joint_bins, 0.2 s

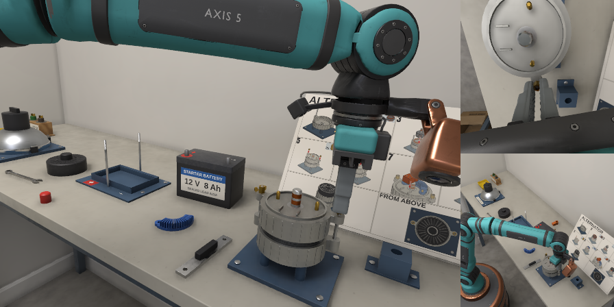R joints 38 11 83 0 86 28, 621 -441 133, 0 0 -100, 92 40 0, 9. Base. Camera 214 -583 318, 71 65 -29, 69 -72 5

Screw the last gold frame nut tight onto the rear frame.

129 128 128 129 127 209 0 128 128 128
